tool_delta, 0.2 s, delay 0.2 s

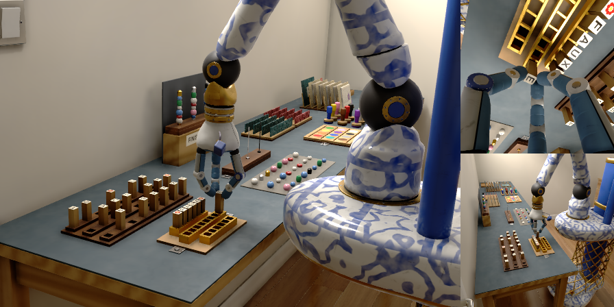R -16 412 1135, -2 100 0, -89 -2 45, 10, tips 0 -23 147, 7 4 145, -7 4 146. Base. Camera 482, 1 28 96, 100 -4 0

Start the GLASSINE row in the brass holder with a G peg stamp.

R500500509499500500490t500502499i499499499m501499499 B500500500
